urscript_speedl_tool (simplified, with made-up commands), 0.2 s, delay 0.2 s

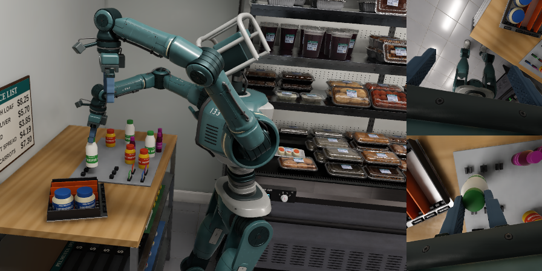R -429 670 1673, -19 98 -1, -5 0 100, 30. L -254 330 1192, 0 100 0, -28 0 96, 110. Base. Camera 850, 3 35 94, 100 -7 0

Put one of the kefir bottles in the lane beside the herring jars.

right: speedl(in_tool([0.065, -0.218, -0.024, 0.02, -0.02, -0.26]), a=5)
right: rq_move(194)
left: speedl(in_tool([0.000, 0.000, 0.000, 0.00, 0.00, 0.00]), a=5)
left: rq_move(0)
set_base([0.000, 0.000, 0.00])
